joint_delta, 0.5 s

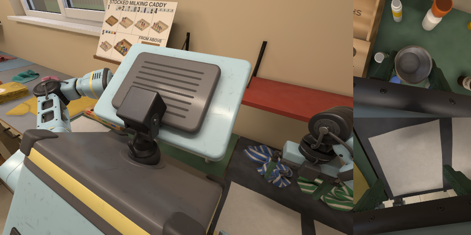R joints 159 71 -90 124 -62 109 -122, 373 -327 204, 0 0 -100, 0 -100 0, 110. L joints 146 65 -96 120 -101 80 58, 544 311 144, 51 1 -86, 4 -100 1, 55. Torso joints 285. Base. Camera -35 -173 607, 72 39 -57, 50 -86 5

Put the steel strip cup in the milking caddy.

L517627486442515488338490 B500500500
